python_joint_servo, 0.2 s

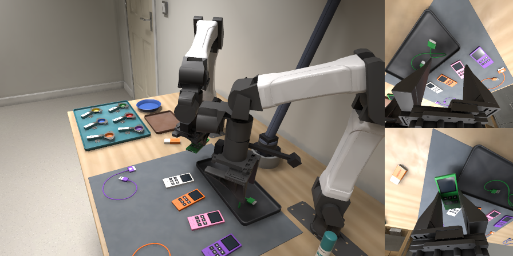R joints 50 6 107 68 89 18, 210 -99 80, -2 0 -100, -53 85 1, 39. L joints 42 -5 115 70 90 -14, 220 168 96, 1 -1 -100, 83 56 0, 75. Camera 581 539 561, -41 -76 -51, -89 46 2
right.servo_j([0.866, 0.105, 1.875, 1.178, 1.554, 0.310])
right.gripper.move(0.039)
left.servo_j([0.735, -0.092, 2.002, 1.220, 1.565, -0.239])
left.gripper.move(0.075)

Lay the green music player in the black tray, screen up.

right.servo_j([0.915, 0.119, 1.885, 1.148, 1.554, 0.496])
right.gripper.move(0.029)
left.servo_j([0.636, -0.070, 1.942, 1.254, 1.565, -0.237])
